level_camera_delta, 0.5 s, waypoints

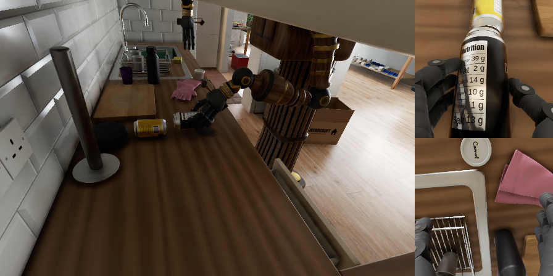R -102 260 1331, 0 100 0, 23 0 -97, 126, tips 0 -75 145, 23 74 147, 0 74 147, -23 74 147. L -27 400 708, -73 66 -16, -21 0 98, 59, tips 0 37 145, 23 -34 146, 0 -40 147, -23 -37 147. Camera 1374, 4 57 82, 100 -7 0

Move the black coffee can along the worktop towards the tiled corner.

R501500501 L557488325494448499485t500478495i500509498m500515498r500514498
